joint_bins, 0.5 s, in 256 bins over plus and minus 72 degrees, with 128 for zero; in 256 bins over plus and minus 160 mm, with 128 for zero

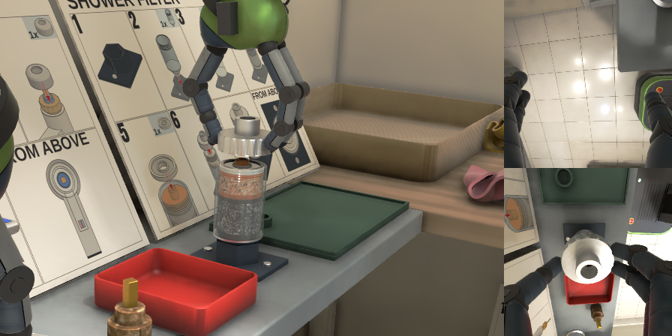R joints -35 20 75 -17 -64 -150, 550 78 998, -8 -2 -100, -99 -14 8, 50, tips 0 -35 145, 12 33 146, -12 32 146. L joints 52 22 68 23 -115 32, 426 582 976, 14 10 -99, -15 -98 -12, 126, tips 0 75 145, 12 -74 147, -12 -74 147. Torso joints 834. Base. Camera 105 791 1179, 50 -83 -25, -84 -53 5

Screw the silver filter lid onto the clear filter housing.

127 129 127 128 129 129 72 128 128 128 128 128 128 128 128 128 128 128 128 128 128 128 255 128 128 128 128 128 128 128 128 128 128 128 128 128
